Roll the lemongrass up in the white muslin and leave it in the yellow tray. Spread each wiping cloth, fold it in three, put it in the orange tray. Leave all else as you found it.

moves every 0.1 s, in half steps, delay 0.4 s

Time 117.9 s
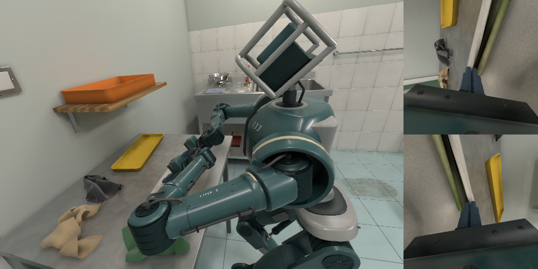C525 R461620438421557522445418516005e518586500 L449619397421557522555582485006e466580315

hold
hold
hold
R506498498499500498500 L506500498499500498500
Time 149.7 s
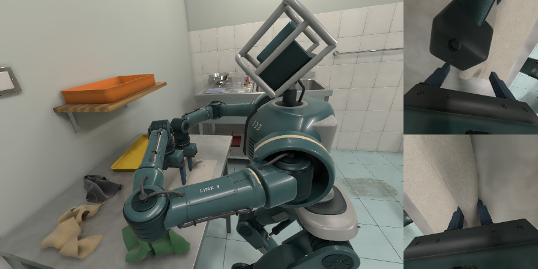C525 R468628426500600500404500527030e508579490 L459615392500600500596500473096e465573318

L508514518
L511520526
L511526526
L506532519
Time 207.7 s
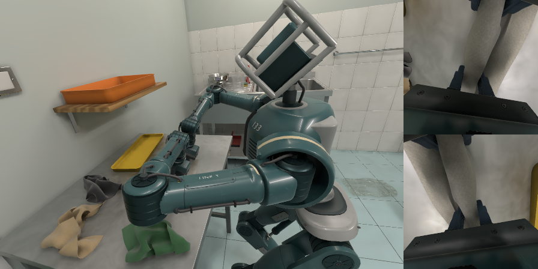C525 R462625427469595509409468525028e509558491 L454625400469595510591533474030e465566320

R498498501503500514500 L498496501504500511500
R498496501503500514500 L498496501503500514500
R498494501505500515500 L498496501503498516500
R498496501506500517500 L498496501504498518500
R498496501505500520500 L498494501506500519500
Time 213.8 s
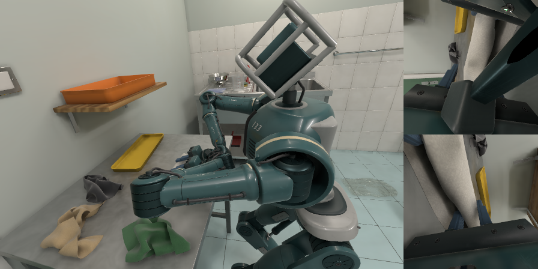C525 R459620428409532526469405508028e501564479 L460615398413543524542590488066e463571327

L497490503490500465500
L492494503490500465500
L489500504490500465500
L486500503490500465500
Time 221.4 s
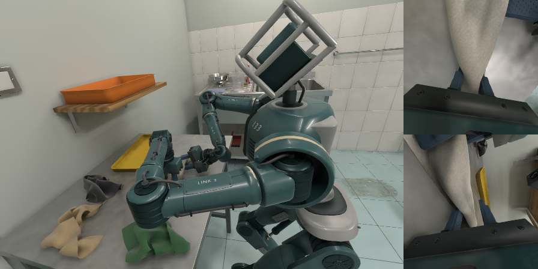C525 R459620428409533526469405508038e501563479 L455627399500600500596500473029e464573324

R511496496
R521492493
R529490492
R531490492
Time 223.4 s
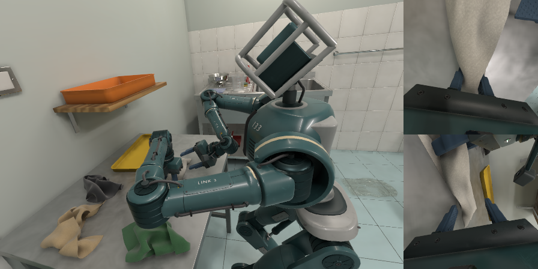C525 R469615426415548524454412513072e503560483 L455627399500600500596500473029e464573324

R492494503490500465500
R489498504488500466500
R488500502488500466500
R488498502488500466500
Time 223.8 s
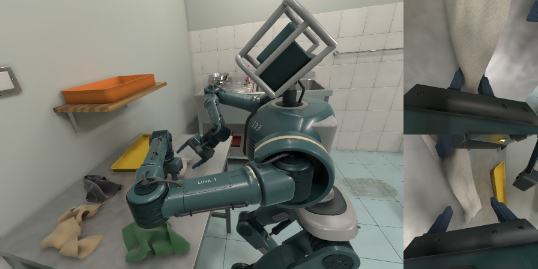C525 R469613426431569520433428519088e508557489 L455627399500600500596500473029e464573324

R488498502490498465500
R489498504490498465500
R489496504488500466500e496502495
R489498504489500468500e496500495
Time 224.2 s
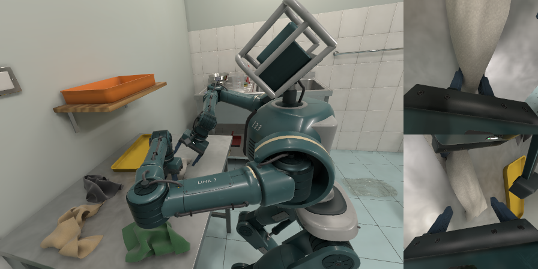C525 R466613426451586514417449524088e510557492 L455627399500600500596500473029e464573324

R490500501490500470500
R494508502490500472500
R498516501493500475500
R498518501495500480500
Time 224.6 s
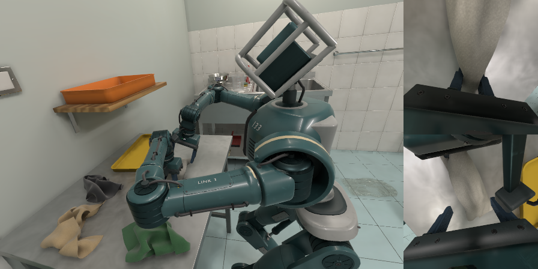C525 R464612427475597507407474526088e510557491 L455627399500600500596500473029e464573324

R500514500495500487500
R500508500498500494500
R500502500499500498500
hold
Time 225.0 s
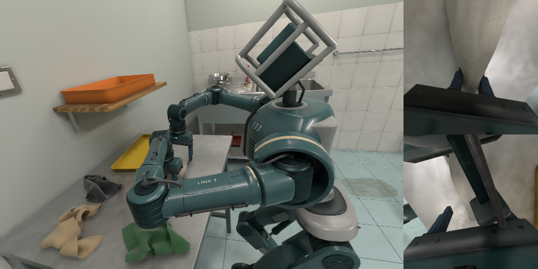C525 R463614427495600502404495527088e507560489 L455627399500600500596500473029e464573324

hold
hold
hold
hold
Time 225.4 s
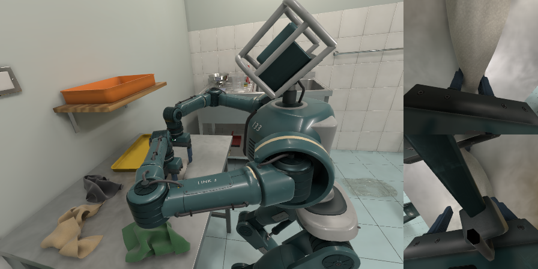C525 R463616427500600500404500527088e507561489 L455627399500600500596500473029e464573324

R491506503500500500522
R483514506
R481524506
R485530505
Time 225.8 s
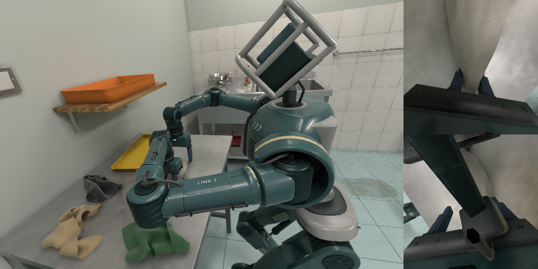C525 R463616427500600500404500527088e507561489 L455627399500600500596500473029e464573324

R491536503
R498538501
R500534500
R500526500
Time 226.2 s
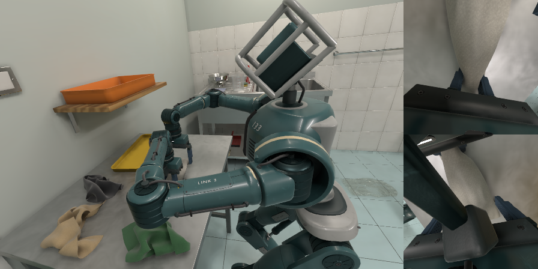C525 R460619428500600500404500527110e506564488 L455627399500600500596500473029e464573324

R500516500
hold
hold
hold
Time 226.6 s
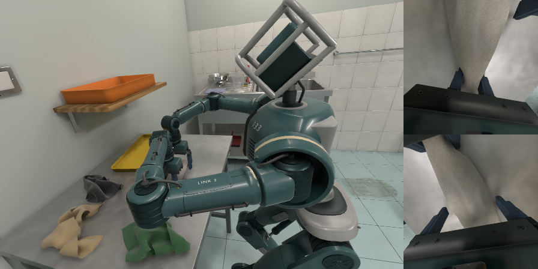C525 R459627429500600500404500527110e506568488 L455627399500600500596500473029e464573324

R504498499500500500496
R506498498
R508500497500500500496
R508500497
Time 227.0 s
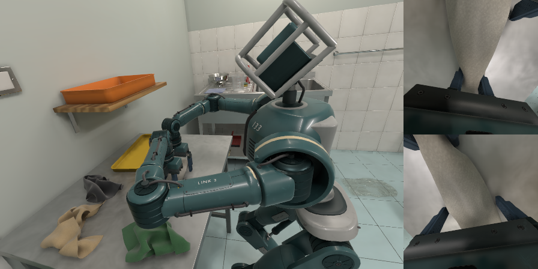C525 R459628429500600500404500527110e506568488 L455627399500600500596500473029e464573324

R508500497500500500496
R506500500
R506500500500500500496
R508498497
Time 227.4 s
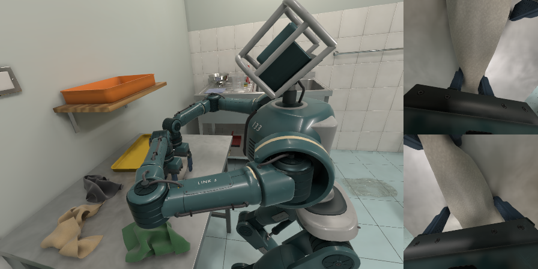C525 R460628428500600500404500527102e506568488 L455627399500600500596500473029e464573324

R508498497500500500496
R508500497e503490503
R504500499500500500496e500494500
Re500498500
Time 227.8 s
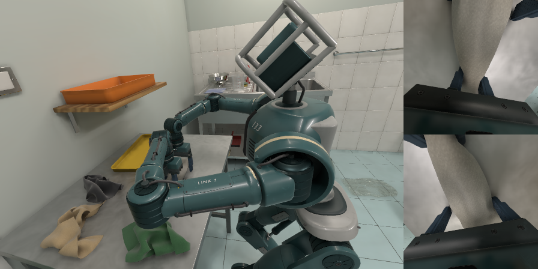C525 R462628428500600500404500527094e506568489 L455627399500600500596500473029e464573324

R500500500500500500496
hold
R502498499500500500496
hold
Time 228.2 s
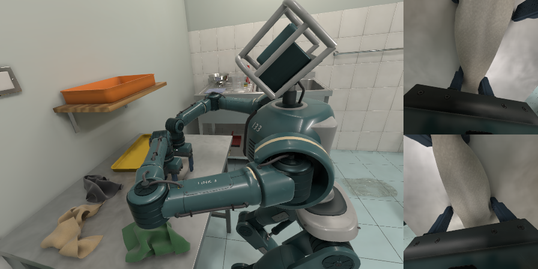C525 R463627427500600500404500527086e507567489 L455626399500600501596500473029e464573324

R500500500500500500496
hold
R500502500500500500496
hold
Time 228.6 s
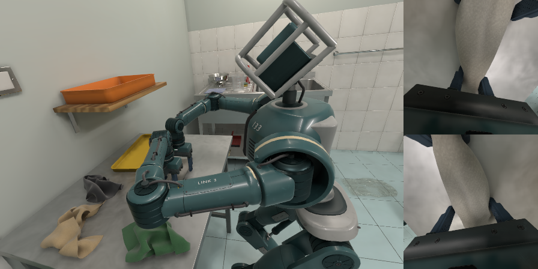C525 R463628427500600500404500527078e507567489 L455627399500600500596500473029e464573324

R500500500500500500496
hold
R500500500500500500496
R500500500
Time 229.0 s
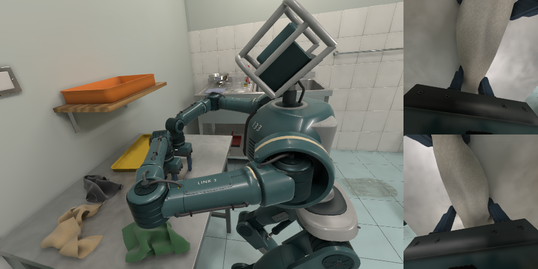C525 R463628427500600500404500527070e507567489 L455627399500600500596500473029e464573324

R500500500500500500496
hold
R500500500500500500496
hold
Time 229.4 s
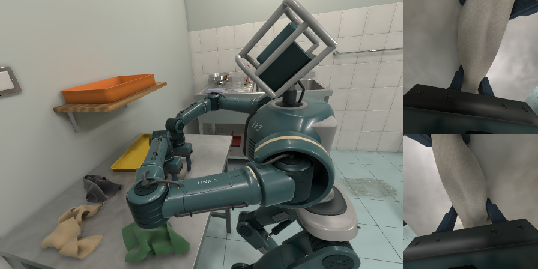C525 R463628427500600500404500527062e507567489 L455627399500600500596500473029e464573324

R500500500500500500496
hold
R500500500500500500496
hold
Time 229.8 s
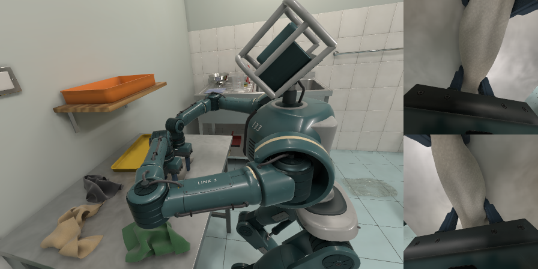C525 R463628428500600500404500527055e507567489 L455627399500600501596500473029e464573324

R500500500500500500496
hold
R502500499500500500496
hold
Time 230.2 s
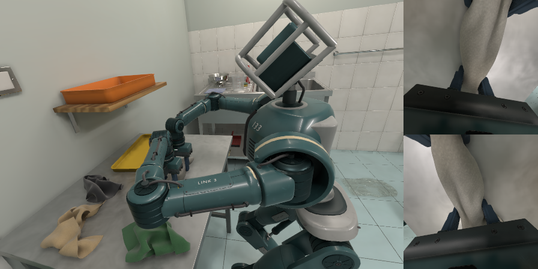C525 R463628428500600500404500527047e507567489 L455627399500600501596500473029e464573324

R500500500500500500496
hold
R500500500500500500496
hold
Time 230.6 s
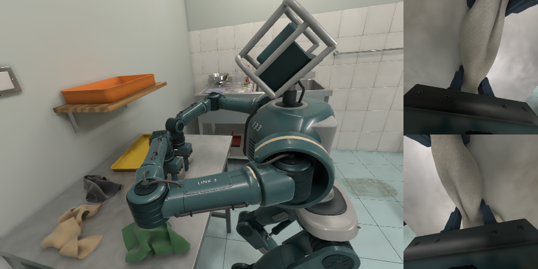C525 R463628427500600500404500527039e507567489 L455627399500600501596500473029e464573324

R500500500500500500496
hold
R500500500500502500497
hold
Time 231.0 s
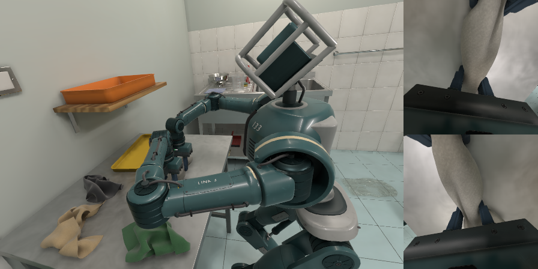C525 R463628427500600500404500527033e507567489 L455627399500600501596500473028e464573324

hold
hold
hold
hold
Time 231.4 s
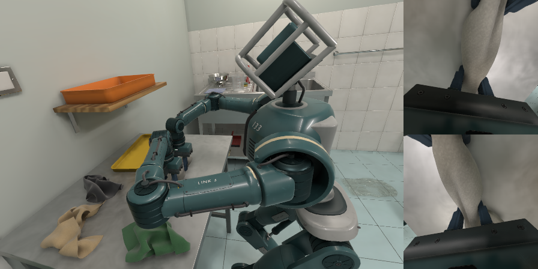C525 R463628427500600500404499527030e507567489 L455627399500600501596500473028e464573324

hold
hold
hold
hold
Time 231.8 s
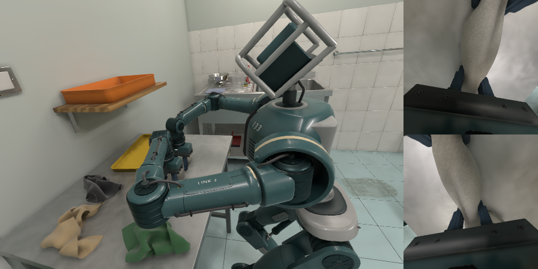C525 R463628427499600500404499527030e507567489 L455627399500600501596500473028e464573324

hold
hold
hold
hold
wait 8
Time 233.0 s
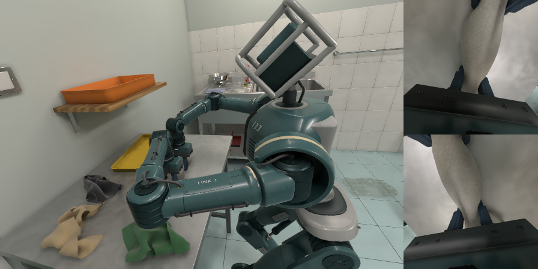C525 R463628427499600500404499527030e507567489 L455627399500600500596500473028e464573324

hold
hold
hold
hold
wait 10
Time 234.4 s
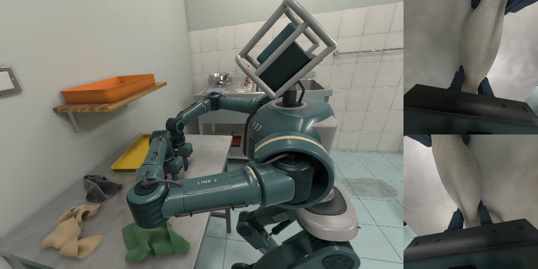C525 R463628427499600500404499527030e507567489 L455627399500600500596500473028e464573324

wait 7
L500500500500500500497
hold
hold
hold
L500500500500500500497
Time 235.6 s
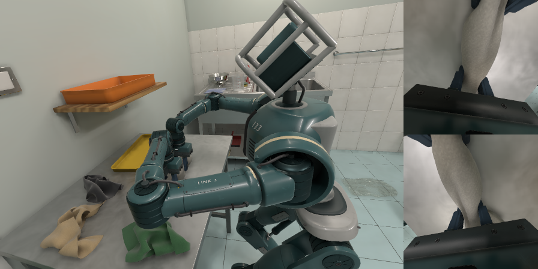C525 R463628427499600500404499527030e507567489 L455627399500600500596500473028e464573324

hold
L500502500
hold
hold
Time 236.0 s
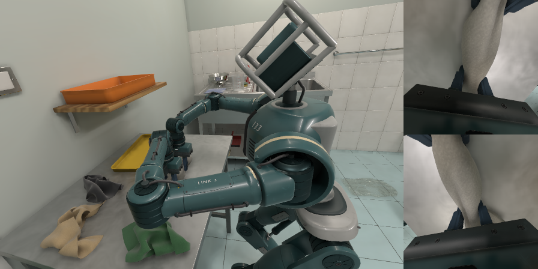C525 R463628427499600500404499527030e507567489 L455627399500600501596500473026e464573324

hold
hold
R500500500501500502500 L500500500501498504500
R498498501502500506500 L500500500503498508500
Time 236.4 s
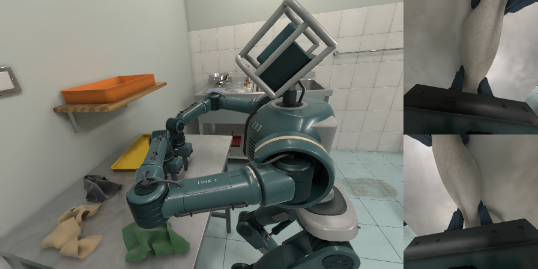C525 R463628427499600500404499528030e507567489 L455626399500600501596500473026e464573324

R498498501503500509500 L500500500501500510500
R500496500504500511500 L500498500502500512500
R500496500503498514500 L498498501503500514500
R500494500503498516500 L498496501505500515496
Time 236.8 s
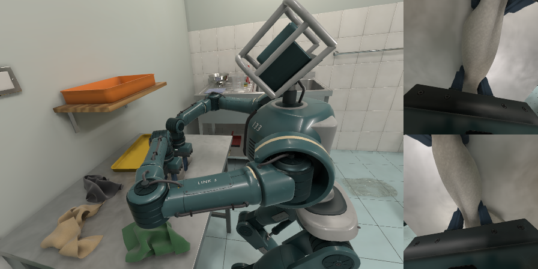C525 R463628427498600501404498527029e507567489 L455626399498600501596502474026e464573324

R500494500505500515500 L498496501506500517490
R500496500506500517500 L498496501505500520500
R498496501506500517500 L500498500504500518506
hold
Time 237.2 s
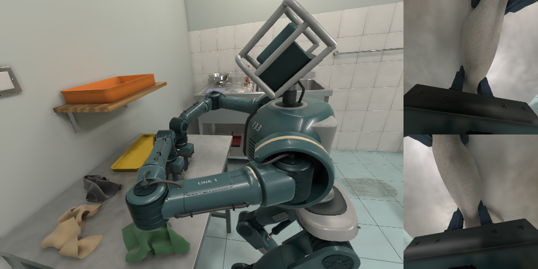C525 R463627427489599503404488526030e508566491 L455626399489599503596511474025e464572322

L500498500501500504500
R500500500500500500500
hold
hold
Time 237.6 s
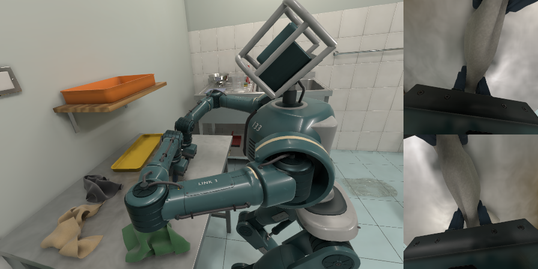C525 R462626428477597506406476526027e509564491 L455625400477597506594524474025e464571321

hold
hold
hold
hold
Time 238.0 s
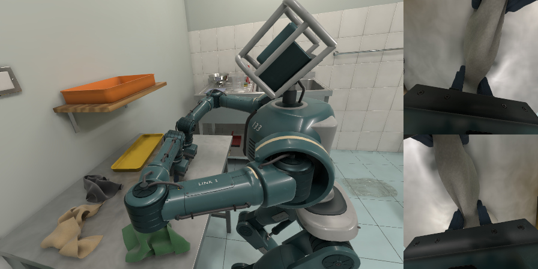C525 R462626428477597507406476526027e509564492 L454625400476597507593525475025e464571321

hold
R500500500499500498517 L500500500499500498519
R500500500498500494500 L500500500498500494500
R500502500497500492500 L500502500497500492500
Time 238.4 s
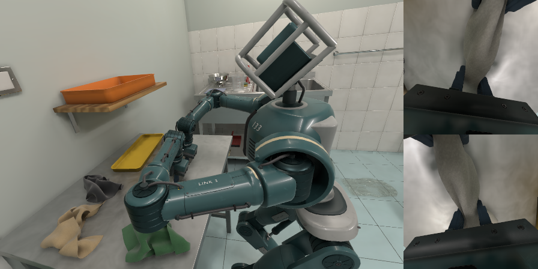C525 R462626428477597506406476526027e509564492 L454625400476597507593525474025e464571321

R500502500497500491500 L500502500497500491500
R500502500497500491500 L500502500499500490500
R499502498497500491500 L500500500499500490500
R499502498496500489500 L500500500496502489500
